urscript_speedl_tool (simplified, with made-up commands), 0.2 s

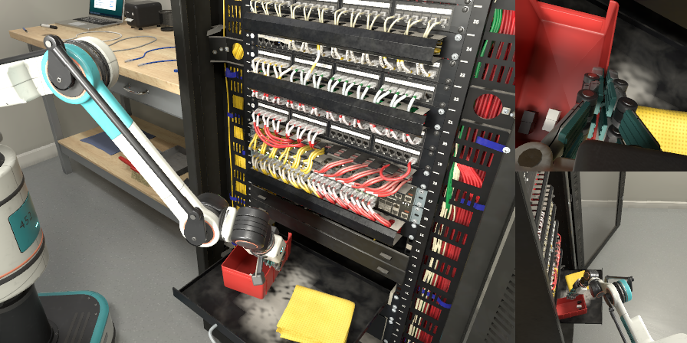R 47 740 808, 25 82 52, 90 1 -44, 3. Camera 810, 0 51 86, 100 0 0

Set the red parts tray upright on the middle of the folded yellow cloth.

speedl(in_tool([-0.005, 0.004, -0.070, 0.00, 0.00, 0.00]), a=5)
rq_move(254)
